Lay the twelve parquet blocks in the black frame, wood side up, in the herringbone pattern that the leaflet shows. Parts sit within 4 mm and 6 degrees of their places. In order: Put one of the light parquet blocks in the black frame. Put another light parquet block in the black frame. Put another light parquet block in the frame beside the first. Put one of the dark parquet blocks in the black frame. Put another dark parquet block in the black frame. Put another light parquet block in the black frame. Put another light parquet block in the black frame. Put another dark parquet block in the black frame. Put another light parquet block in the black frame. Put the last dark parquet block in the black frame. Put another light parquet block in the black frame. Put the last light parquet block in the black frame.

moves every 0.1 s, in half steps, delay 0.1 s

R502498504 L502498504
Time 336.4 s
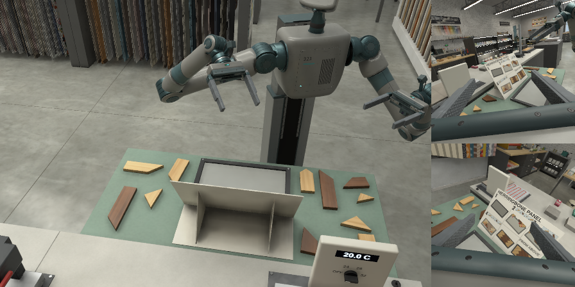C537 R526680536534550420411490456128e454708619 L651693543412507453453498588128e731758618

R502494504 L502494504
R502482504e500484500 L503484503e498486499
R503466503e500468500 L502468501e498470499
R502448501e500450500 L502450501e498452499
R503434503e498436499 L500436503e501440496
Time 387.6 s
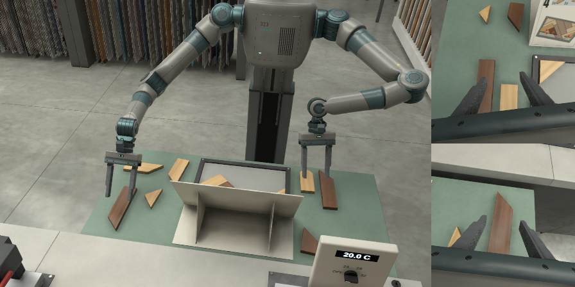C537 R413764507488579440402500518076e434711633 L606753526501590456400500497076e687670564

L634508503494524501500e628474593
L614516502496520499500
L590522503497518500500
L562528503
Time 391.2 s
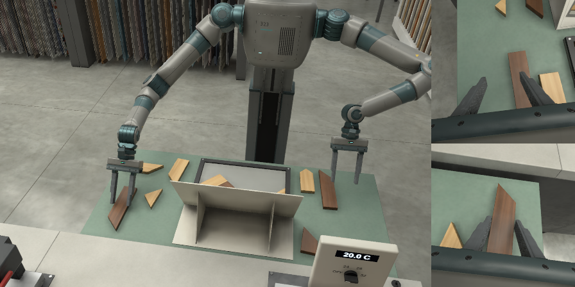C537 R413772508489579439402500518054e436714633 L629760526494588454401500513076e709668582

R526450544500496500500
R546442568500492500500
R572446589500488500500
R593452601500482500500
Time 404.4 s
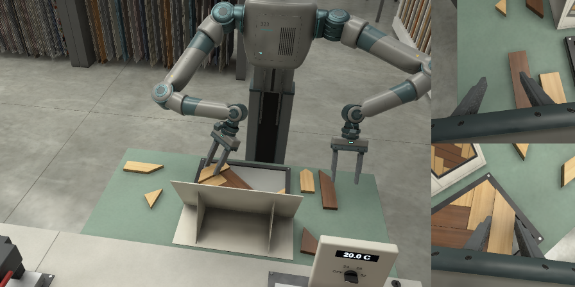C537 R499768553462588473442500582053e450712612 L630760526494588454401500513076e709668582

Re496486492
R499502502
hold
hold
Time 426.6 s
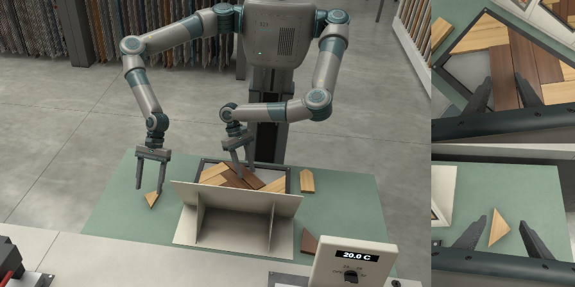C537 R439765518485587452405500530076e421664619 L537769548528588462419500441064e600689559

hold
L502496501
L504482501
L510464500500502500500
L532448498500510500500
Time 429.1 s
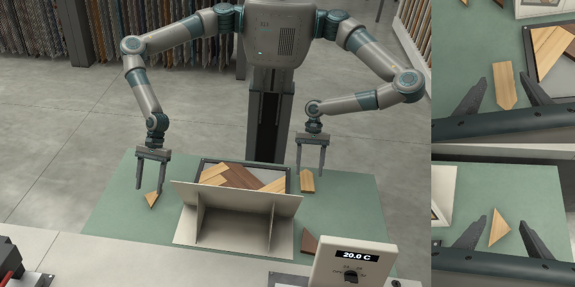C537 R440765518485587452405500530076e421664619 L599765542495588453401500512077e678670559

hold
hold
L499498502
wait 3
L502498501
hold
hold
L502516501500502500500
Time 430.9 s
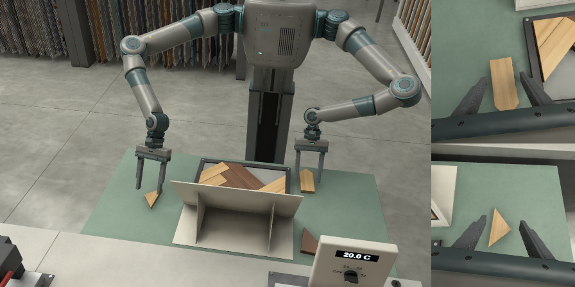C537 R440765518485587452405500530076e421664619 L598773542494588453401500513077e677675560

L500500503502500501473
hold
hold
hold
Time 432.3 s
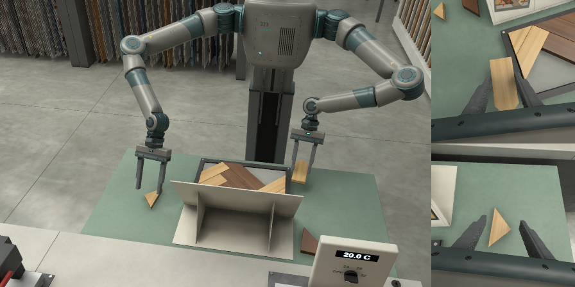C537 R439765518485587452405500530076e421664619 L587760543483588457407500538053e673663555

L423486515499550502500e460468480
L423490515499550502500
L423494515499550502500
L427500513500548500500e464492487
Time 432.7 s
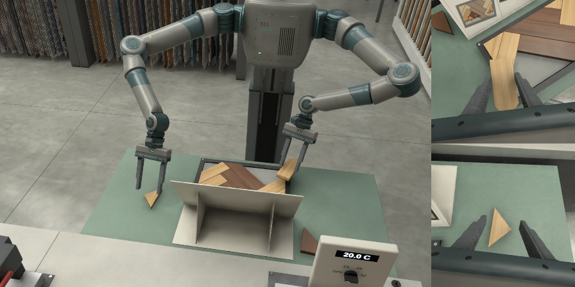C537 R440765518485587452405500530076e421664619 L574758545472588463421500561053e666659552

L435508514502544501500e471508492
L447518511502536501500e475522495
L460528511502528501500e480526496
L477530507499518502500e481524498
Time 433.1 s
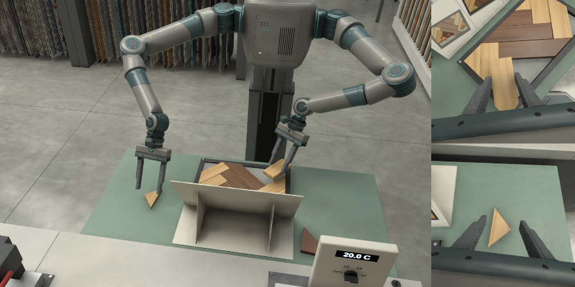C537 R439765518485587452405500530076e421664619 L564760547464589471437500577053e662661551

L486528504
hold
L500510503500502500500
hold
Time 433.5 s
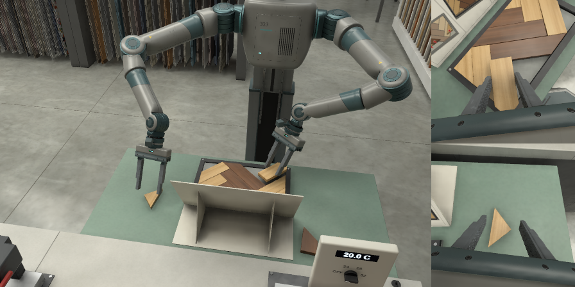C537 R439765518485587452405500530076e421664620 L562764547462588472441500581053e660663551

L503500503
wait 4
L503498503
hold
hold
L502510501
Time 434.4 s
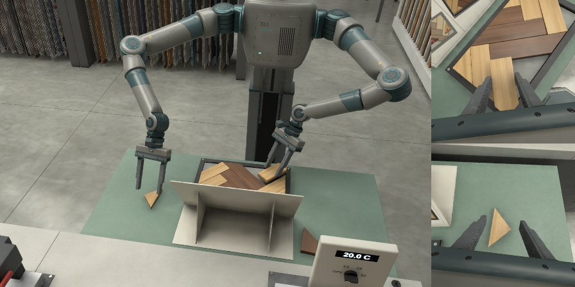C537 R439765518485587452405500530076e421664620 L562764547462588473442500581053e660663551

L500518503499500502500
L500522500
L500516497
L501510498
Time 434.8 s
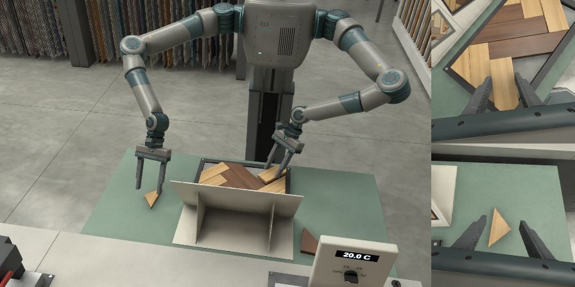C537 R439765518485587452405500530076e421664620 L561767547462588472442500581053e660666551

L501506498
L502506501
L502506501
L502506501
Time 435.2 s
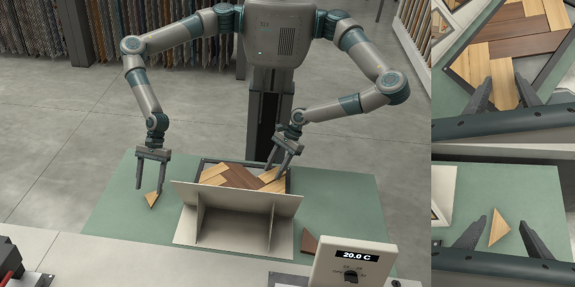C537 R439765518485587452405500530076e421664620 L561769547462588472442500581053e660667551

hold
hold
hold
hold
L502498501500500500510
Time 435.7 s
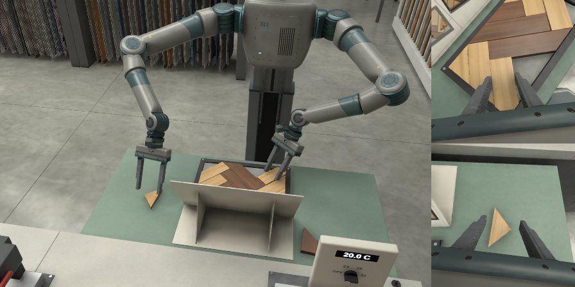C537 R439765518485587452405500530076e421664620 L561769547462588472442500581054e660668552

L502498501500500500505
hold
hold
L506490499
L508476493499498502500e507478498
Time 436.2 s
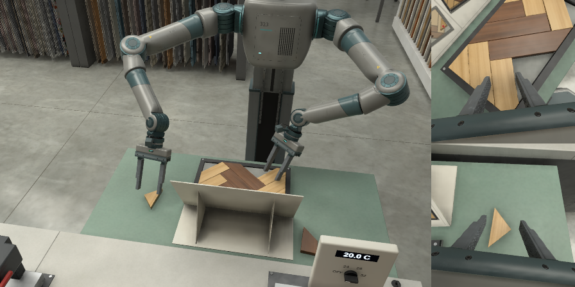C537 R439765518485587452405500530076e421664620 L561769547462588473442500581058e660668551

L520462475497494503500
L533454452496488505500
L551454428495480506500
L564460405494474508500e563468518
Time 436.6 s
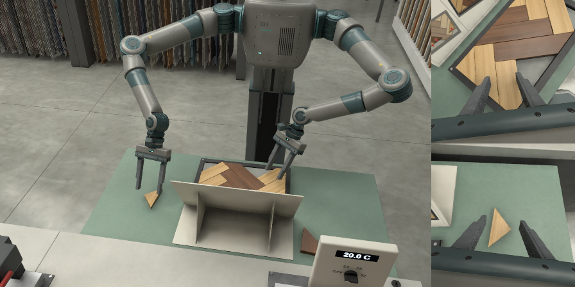C537 R439765518486587452405501530076e421664620 L565763541462587469438500578058e665663552

L572466389492470509512
L575472378490468510500
L573478374490466510500e554498523
L572482370488464508500e539508519
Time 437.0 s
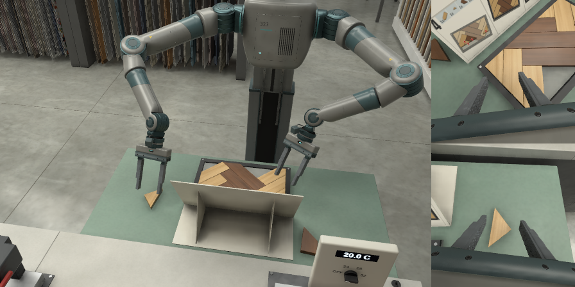C537 R440765518485587452405500530076e421664620 L575759525463584461427500569070e675661556

L566486368487462510500e527512514
L560490366485462509500e512514507
L554492363485462509500
L544492360487464507500
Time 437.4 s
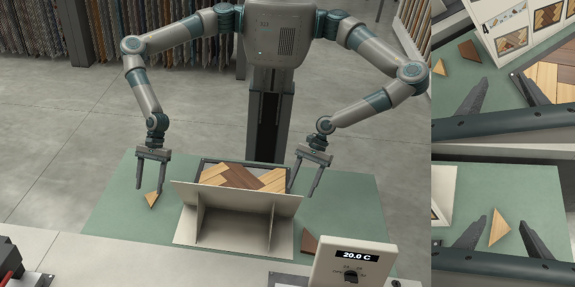C537 R440765518485587452405500530076e421664620 L585757505468580449415500553070e678662558

L532494359487464507500e466526488
L518498357488468506500e447524480
L504504364487472503500e428530475
L491510374490478502500e419528473
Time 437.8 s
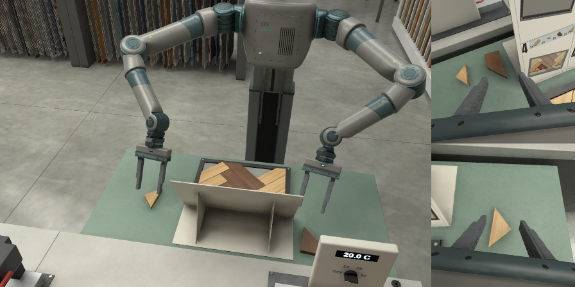C537 R440765518485587452405500530076e421664620 L589757480476575438406500535070e672666556

L483518394492482501500e416532476
L480524420e421534480
L481526444e436532487
L487526469e452528492
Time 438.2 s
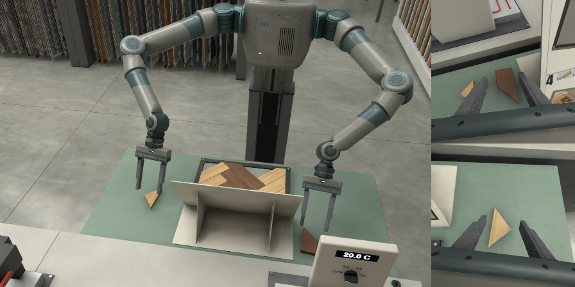C537 R439765518485587452405500530076e421664620 L587760466481573434404500528070e661670552

L491522485e471522497
L497514495499500502500e481516498
Le488508498
hold
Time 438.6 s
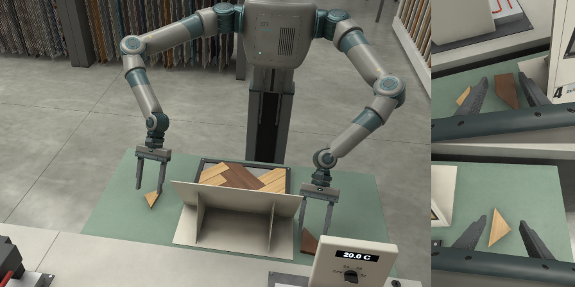C537 R440765518485587452405500530076e421664620 L586764463481572434404500528070e658672552

hold
hold
L503514503
L503530503497498500500
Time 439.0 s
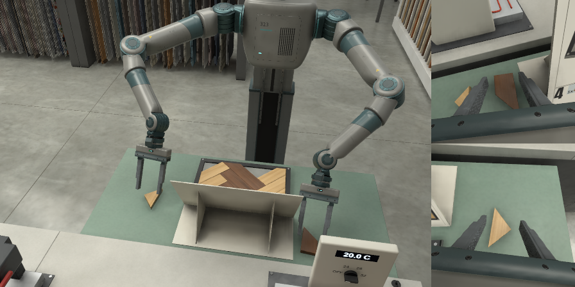C537 R439765518485587452405500530076e421664620 L586764462481572434404500528070e658673552

L503542503
L500542503
L500532503
L500522503
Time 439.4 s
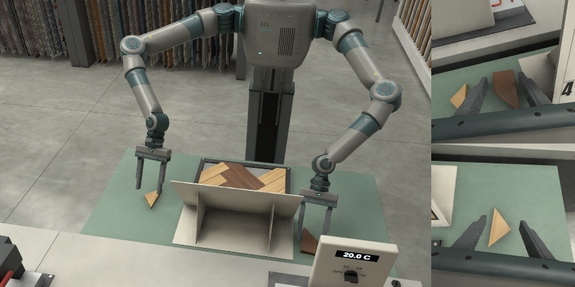C537 R439765518485587452405500530076e421664620 L586771463481572433404500527070e657678553

hold
L500504503
hold
L503500503500500500479
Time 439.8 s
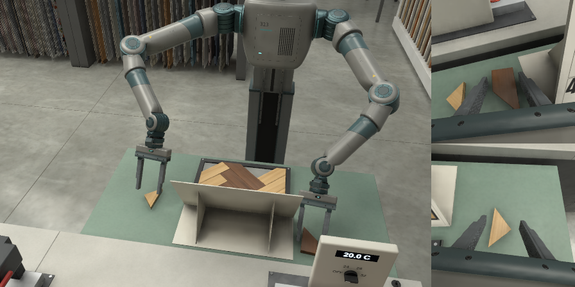C537 R440765518485587452405500530076e421664620 L586772463481571433404500527070e656680553

hold
L503498503
hold
L503494503
L508480506500500500494e501486496
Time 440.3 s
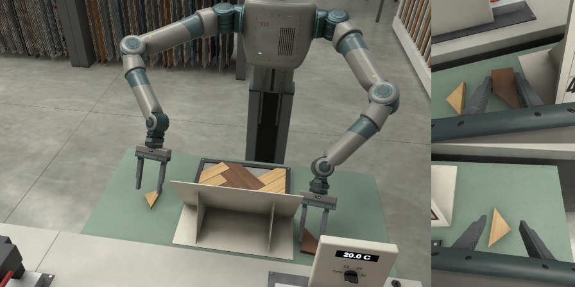C537 R439765518485587452405500530076e421664620 L586772463481572433404500527053e656680553

L514462514e518472497
L528446535500496500500e543462501
L539438563502490501500e566462510
L540440597502482501500e570472515
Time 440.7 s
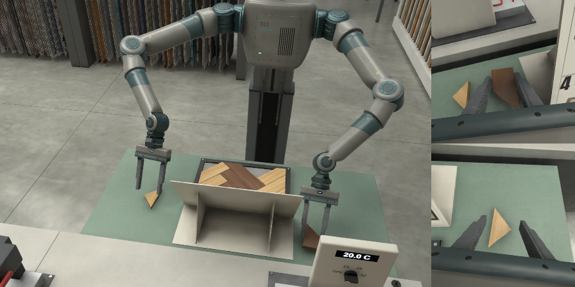C537 R439765518485587452405500530076e421664620 L589766466483571432403500525053e662675554

L530448625502474501500e560486518
L509458641500468500500e531502512
L492468650500464500500e499518504
L470478651500462500500e465530495
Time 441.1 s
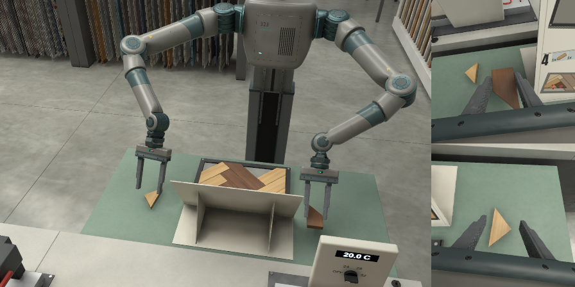C537 R440765518485587452405500530076e421664620 L592759486492572431401500511053e670673556

L458482651500460500500e438538488
L445488648500460500500e410548484
L439490646501460498500e387552483
L430494641501460498500e360534476
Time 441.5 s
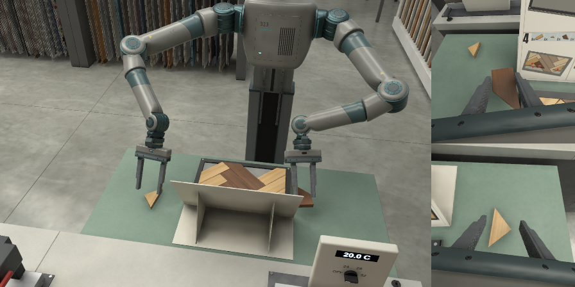C537 R440765518485587452405500530076e421664620 L584757509506572431401499490053e660680554

L424496639501458498500e332508472
L416498635498458499500e308486473
L412498632500458497500e295474483
L406500629500460497500e289470497
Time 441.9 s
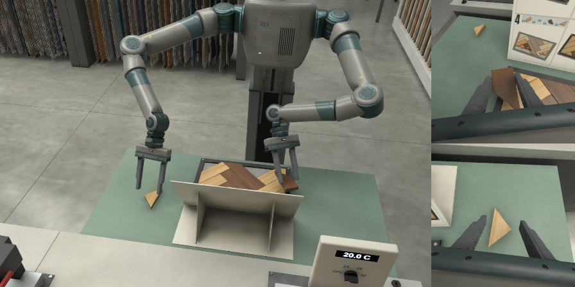C537 R439765518485587452405500530076e421664619 L572757529521572434405499469053e634680550

L404504625501460498500e293476515
L407508615500462500500e311492530
L411514603500466500500e332496539
L426518585500472500500e369508541
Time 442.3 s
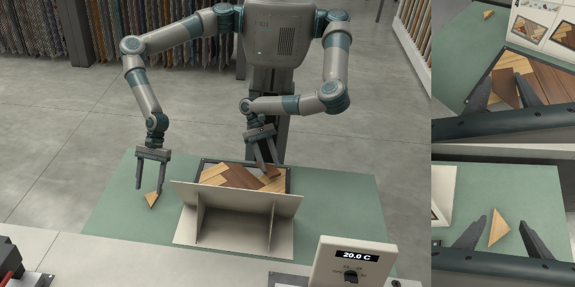C537 R439765518485587452405501530076e421664619 L557758547535572440413500450053e604677553

L440522565500478500500e402516539
L460524543
L476526527502492501500
hold
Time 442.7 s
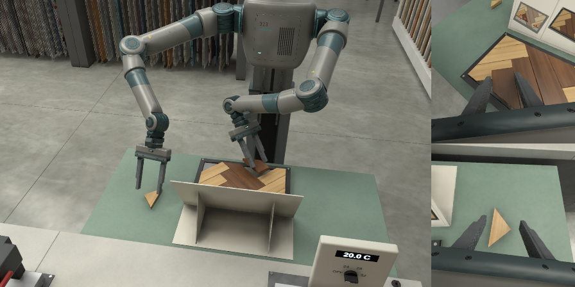C537 R439765518486587452405501530076e421664619 L549762555541572443419500442053e591680558

L497510507
hold
hold
hold
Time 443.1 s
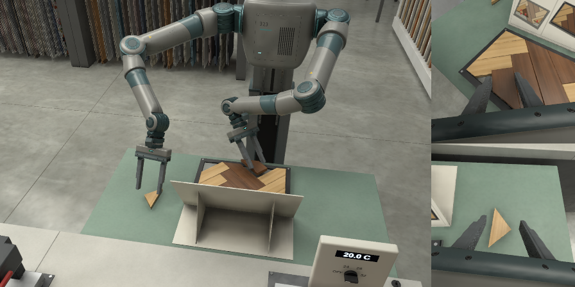C537 R439765518485587452405500530076e421664619 L548764556541572444419500442053e591681559

R503508503 L502510501
R503520503 L503520500497500500500
R503530503499502502500 L501522498
R503534503 L501518498
R503532503 L500510497
